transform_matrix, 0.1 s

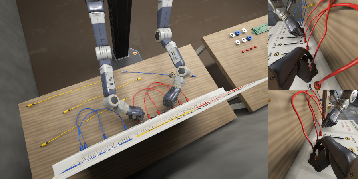R 737 -203 69, 76 2 -65, -2 100 0, 0, tips 21 37 104, 19 56 105, 7 45 63, -10 43 56, -22 42 51. L 734 34 69, 76 4 -64, -5 100 0, 0, tips 20 -37 104, 19 -57 105, 7 -45 63, -10 -43 56, -22 -42 51. Base. Camera 742 -315 868, -24 20 -95, 39 92 9
right matrix: -0.652 -0.024 0.758 0.737 -0.016 1.000 0.018 -0.203 -0.758 0.000 -0.653 0.069; gripper: 0.000; thumb: 0.021 0.037 0.104; index: 0.019 0.056 0.105; middle: 0.007 0.045 0.063; ring: -0.010 0.043 0.056; little: -0.022 0.042 0.051
left matrix: -0.642 -0.055 0.765 0.734 -0.036 0.999 0.041 0.034 -0.766 -0.001 -0.643 0.069; gripper: 0.000; thumb: 0.020 -0.037 0.104; index: 0.019 -0.057 0.105; middle: 0.007 -0.045 0.063; ring: -0.010 -0.043 0.056; little: -0.022 -0.042 0.051
base: 0.000 0.000 0.000

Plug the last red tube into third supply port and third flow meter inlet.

right matrix: -0.641 -0.008 0.767 0.748 -0.006 1.000 0.005 -0.206 -0.767 -0.002 -0.641 0.074; thumb: 0.018 0.043 0.103; index: 0.020 0.050 0.104; ring: -0.010 0.042 0.056; little: -0.021 0.042 0.052
left matrix: -0.628 -0.075 0.775 0.745 -0.052 0.997 0.054 0.039 -0.776 -0.006 -0.630 0.074; thumb: 0.018 -0.043 0.103; index: 0.020 -0.051 0.104; middle: 0.007 -0.045 0.064
